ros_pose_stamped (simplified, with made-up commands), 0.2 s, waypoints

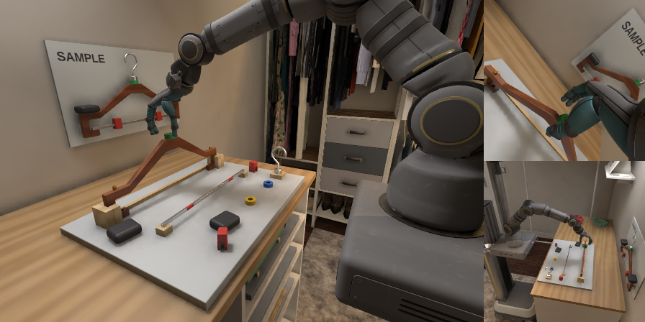R 636 23 1031, 0 0 -100, 99 11 0, 52, tips 12 7 105, 18 72 106, 3 72 106. Base. Camera 163 471 1166, 45 -83 -33, -88 -48 0
pose: {position: {x: 0.6358, y: 0.0235, z: 1.0315}, orientation: {x: 0.669, y: 0.744, z: 0.000, w: 0.000}}
gripper: {position: 0.0521}
thumb: {thumb_x: 0.0123, thumb_y: 0.0072, thumb_z: 0.1051}
index: {index_x: 0.0176, index_y: 0.0722, index_z: 0.1063}
middle: {middle_x: 0.0029, middle_y: 0.0717, middle_z: 0.1055}
base: {forward: 0.0000, left: 0.0000, turn_left: 0.000}

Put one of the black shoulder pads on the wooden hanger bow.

pose: {position: {x: 0.6251, y: 0.0584, z: 1.0166}, orientation: {x: 0.591, y: 0.807, z: -0.001, w: 0.000}}
gripper: {position: 0.0679}
thumb: {thumb_x: 0.0128, thumb_y: -0.0002, thumb_z: 0.1049}
index: {index_x: 0.0176, index_y: 0.0796, index_z: 0.1060}
middle: {middle_x: 0.0030, middle_y: 0.0790, middle_z: 0.1054}
